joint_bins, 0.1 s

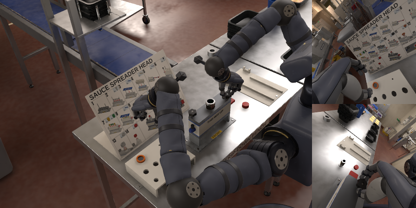R joints 143 -3 -118 98 139 -101 171, 377 -20 167, 1 1 -100, -11 -99 -1, 25, tips 17 27 124, 25 66 125, 7 67 125, -10 43 56, -22 42 51. L joints 147 72 -113 115 92 -86 45, 463 340 247, 0 0 -100, -100 -8 0, 44, tips 15 -17 124, 24 -76 125, 6 -76 125, -10 -40 66, -22 -39 59. Torso joints 624. Base. Camera -195 908 1070, 55 -51 -66, -73 -68 -9

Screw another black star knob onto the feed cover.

133 123 118 125 139 131 125 26 128 128 128 128 128 128 128 128 128 128 128 128 128 128 128 127 127 128 128 128 129 128 118 128 128 128 128 128 128 128 128 128 128 128 128 128 128 128 128 128 128 128
